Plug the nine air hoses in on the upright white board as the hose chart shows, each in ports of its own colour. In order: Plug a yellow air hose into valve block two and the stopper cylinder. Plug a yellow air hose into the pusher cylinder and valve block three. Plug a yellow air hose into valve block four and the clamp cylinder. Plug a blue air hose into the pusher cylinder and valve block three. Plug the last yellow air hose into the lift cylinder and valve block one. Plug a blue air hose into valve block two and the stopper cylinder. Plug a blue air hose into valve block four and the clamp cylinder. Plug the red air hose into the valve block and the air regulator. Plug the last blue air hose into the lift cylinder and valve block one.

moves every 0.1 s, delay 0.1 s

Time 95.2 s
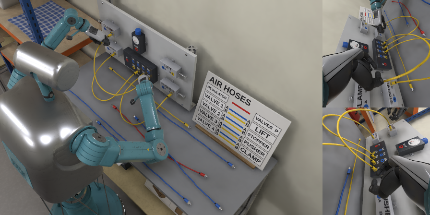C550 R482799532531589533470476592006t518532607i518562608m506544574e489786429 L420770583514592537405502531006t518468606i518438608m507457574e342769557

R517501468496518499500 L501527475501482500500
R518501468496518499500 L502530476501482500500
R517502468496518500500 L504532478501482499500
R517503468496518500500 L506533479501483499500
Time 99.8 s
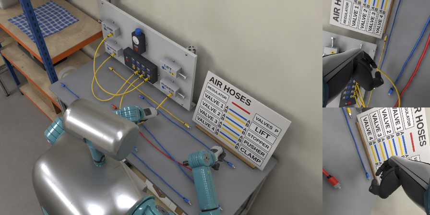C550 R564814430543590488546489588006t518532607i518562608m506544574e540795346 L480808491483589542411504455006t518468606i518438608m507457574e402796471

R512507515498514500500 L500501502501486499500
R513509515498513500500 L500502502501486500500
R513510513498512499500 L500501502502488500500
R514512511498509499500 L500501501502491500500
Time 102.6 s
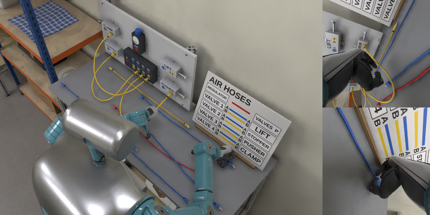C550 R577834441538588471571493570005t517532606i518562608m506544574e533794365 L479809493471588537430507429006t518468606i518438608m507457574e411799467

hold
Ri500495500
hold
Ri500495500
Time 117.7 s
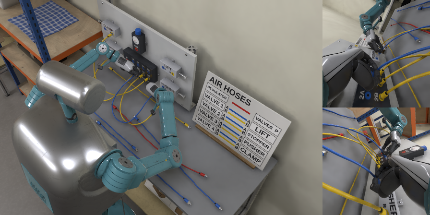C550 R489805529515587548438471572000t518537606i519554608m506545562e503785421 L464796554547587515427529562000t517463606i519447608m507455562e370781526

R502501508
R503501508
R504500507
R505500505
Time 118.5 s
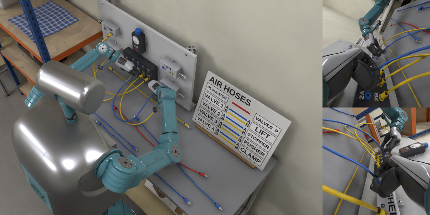C550 R492805533514587548437471572000t518537606i519554608m506545562e503783424 L464796554548587515427529562000t517463606i519447608m507455562e370781526

R510499502t500508497i501493496
R511500504t501509496i502492495
R512500506t501510495i502491494
R512500506t501511495i502490494
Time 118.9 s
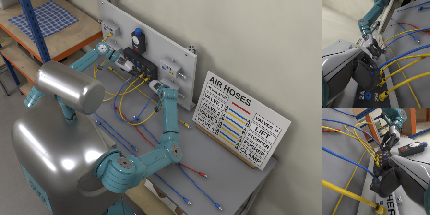C550 R493805533514587547437471572000t518536606i519554608m506545562e503782425 L464796553548587515427529562000t517463606i519447608m507455562e370781526

R511500506
R508500505500501500500
R510499503
R508499502
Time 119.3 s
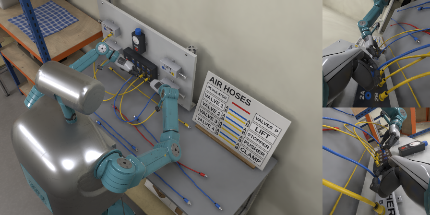C550 R494805534514587547437471572000t518537605i519554608m506545562e503781426 L463796553548587515427529562000t517463606i519447608m507455562e370781526

R505499501
R502499499
R500499498
R498499497
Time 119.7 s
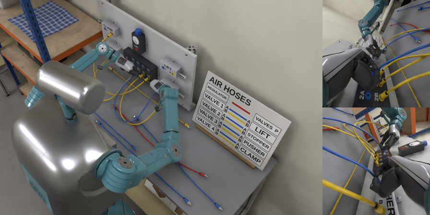C550 R494805534514587548438471572000t518537606i519554608m506545562e503782425 L464796554548587515427529562000t517463606i519447608m507455562e370781526

hold
hold
hold
Rt501509495i502491494m500500501
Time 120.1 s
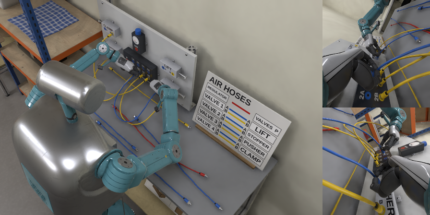C550 R494805533515587548438471573000t518537606i519554609m506545562e503782424 L464796554547587515427529562000t517463606i519447608m507455562e370781526

Rt500503498i501497497m500499505
Rt500497500i499505499m500501508
R498500499t499495501i498507499m500499510
Rt500494501i499507499
Rt500496500i499504500
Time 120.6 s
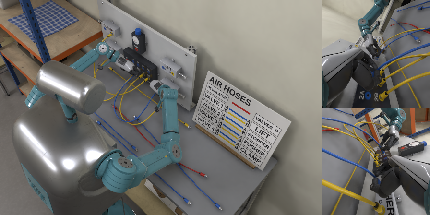C550 R494805533514587548438471573001t518535606i518558608m506545570e503782424 L464796554547587515427529562000t517463606i519447608m507455562e370781526

Rt500499499m500500502
hold
R500498499
R499493496499500500500
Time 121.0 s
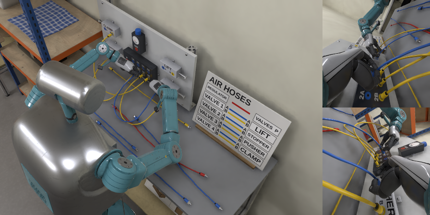C550 R493805533514587548438471573006t517532606i518562608m506544574e503782424 L464796554547587515427529562000t517463606i519447608m507455562e370781526

R495486493498499499500
R488479491498499499500
R479474491496499498500
R471471493495498497500
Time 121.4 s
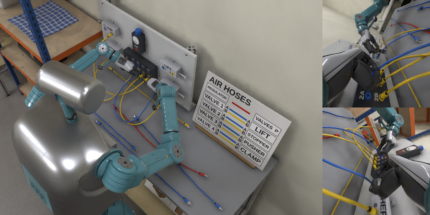C550 R490798530515588545437473573006t517532606i518562608m506544574e505781424 L464796554548587515427529562000t517463606i519447608m507455562e370781526

R463471496494498497500
R458473497494498498500
R455473498494497497500e496473522
R456473499494497497500e502460522
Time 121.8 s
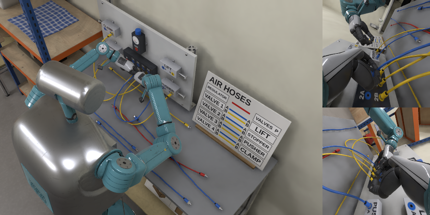C550 R476788528517590539434481573006t517532606i518562608m506544574e503776430 L464796554547587515427529562000t517463606i519447608m507455562e370781526

R456474499494498497500e500453523
R456475499493498497500e494451522
R458476499494498498500e489451522
R460478499494498498500e485454518
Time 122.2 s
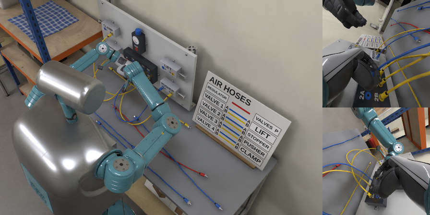C550 R455775527521593531431492572006t517532606i518562608m506544574e502757439 L464796554547587515427529562000t517463606i519447608m507455562e370781526

R465481499495498498500e482462515
R470484499496498498500e483468511
R478489500e487477507
R486493500499499500500e492483504
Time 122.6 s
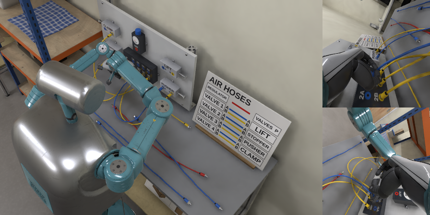C550 R441768526524594525429499570006t517532606i518562608m506544574e495740446 L464796554547587515427529562000t517463606i519447608m507455562e370781526

R492496500e495490502
hold
R499499500500500500500
hold
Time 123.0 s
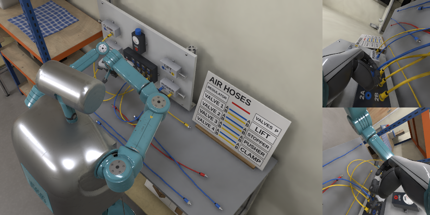C550 R438766526524594525428500570006t517532606i518562608m506544574e492735447 L464796554548587515427529562000t517463606i519447608m507455562e370780526

hold
L502500501
L504501503
L506502504
L507502505
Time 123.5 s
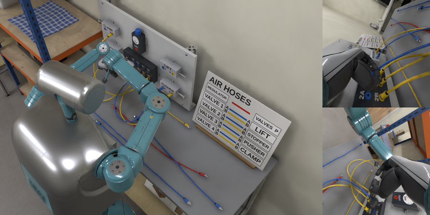C550 R438766526524594525429500570006t517532606i518562608m506544574e492735447 L465796554547587515427529562000t517463606i519447608m507455562e371780526

L506500505
L504500505
L503499505
L503497506
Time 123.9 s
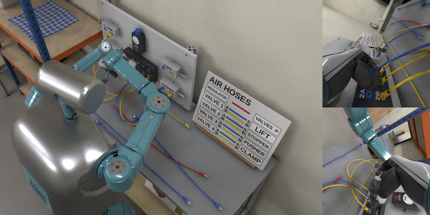C550 R438766526524594525429500570006t517532606i518562608m506544574e492735447 L467797556547587515427529562000t517463606i519447608m507455562e374780526

L504497507500499500500t501494497i501506496
L506498507t501493497i501507496
L507499508t501492496i502508495
L507499509t501491496i502509495
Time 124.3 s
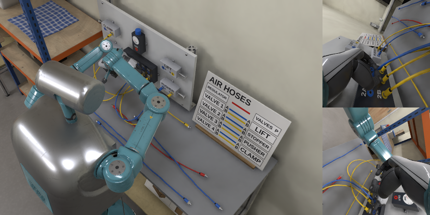C550 R438766526524594525429500570006t517532606i518562608m506544574e492735447 L468796558547587515427529561000t517463606i519447608m507455562e376779527

L507499509t501489495i502510494
hold
hold
L503498505
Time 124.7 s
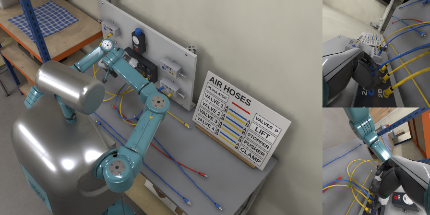C550 R438766526524594525429500570006t517532606i518562608m506544574e492735447 L469796559547587514427529562000t518463605i519447608m507455562e378778527

L501499502
L498499500
L497499498
L497499497
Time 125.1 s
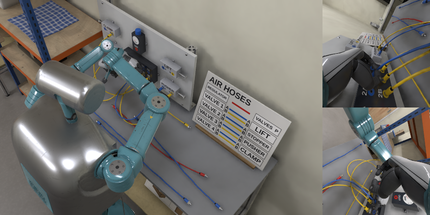C550 R438766526524594525429500570006t517532606i518562608m506544574e492735447 L469796558547587515427529561000t517463606i519447608m507455562e376779527

Lt501491496i502509495
Lt501490495i502510494
hold
Li502511493
Lt502489494
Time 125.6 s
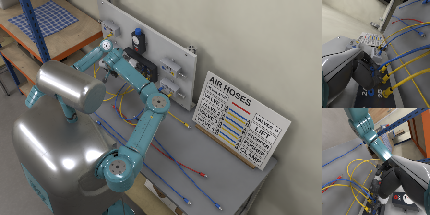C550 R438766526524594524429500570006t517532606i518562608m506544574e492735447 L468796558547587515426530561000t517462606i519447609m507455562e376779527

Re498508502 Lt501491495i501509494
Re495520503 Lt500493497i500507496m500500502
Re490530504 Lt500496498i499505497m500500503
Re485533504 Lm500501504
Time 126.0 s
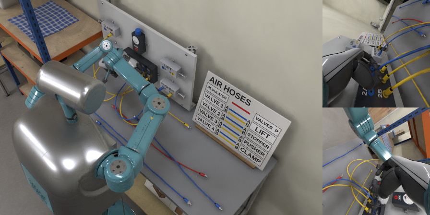C550 R438767526524594524429500570006t517532606i518562608m506544574e491739448 L468796558547587515426530561000t518463607i520447609m507455562e376779527

Re481532504 Lt501495497m500501504
Re479529503 Lt501494497i501506496
Re481522502 Lt501493497
Lt501493496i501507495m500499500
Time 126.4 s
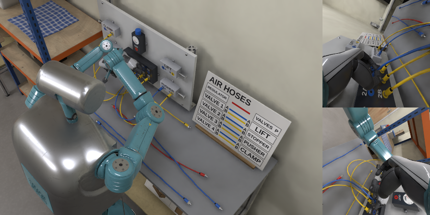C550 R438766526523594524428500570006t517532606i518562608m506544574e484753449 L468796558547587515426529561000t517463607i519447609m507457567e376779527

Li502508495
Lt502492496m500499499
Lt502491495i502509494m500500499
Lt501493496i500507495
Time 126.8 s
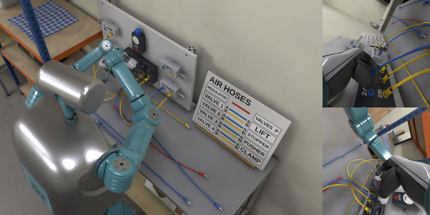C550 R438766526524594524429500570006t517532606i518562608m506544574e482755449 L468796558547587515426530561000t518463607i520447609m507456567e376779527

L500500500t500495498i499505497
Lm500500501
L500499500m499500502
Lt501494497i501506496
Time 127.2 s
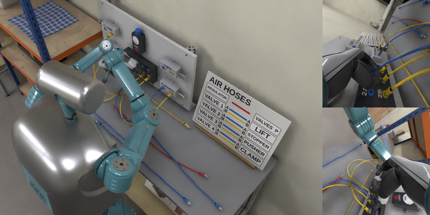C550 R438766526524594525429500570006t517532606i518562608m506544574e482755449 L468796558547587515427529561000t517463607i519447609m507456567e376779527

hold
Lt501495497i501504496m500500501
Lt501500498i500498498m500501503
Lt500504500i499493499m500500505
Lt500505501i499492499m500500505
